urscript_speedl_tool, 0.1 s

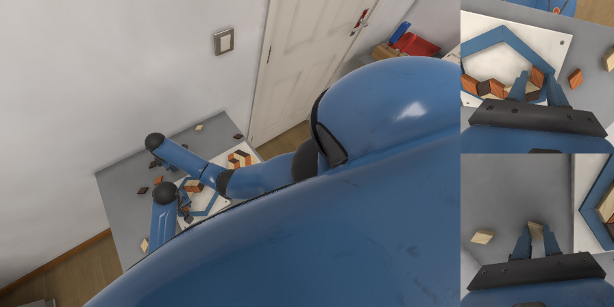R -274 786 340, 0 100 0, 51 0 -86, 27. L -200 770 146, 0 100 0, -85 0 -53, 40. Base. Camera 809, 0 89 46, 100 0 0

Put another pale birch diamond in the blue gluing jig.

speedl(in_tool([0.006, 0.008, -0.108, 0.00, 0.00, 0.22]), a=5) # right
rq_move(194) # right
speedl(in_tool([-0.002, 0.011, -0.054, 0.00, 0.00, -0.09]), a=5) # left
rq_move(145) # left
set_base([0.000, 0.000, 0.00])
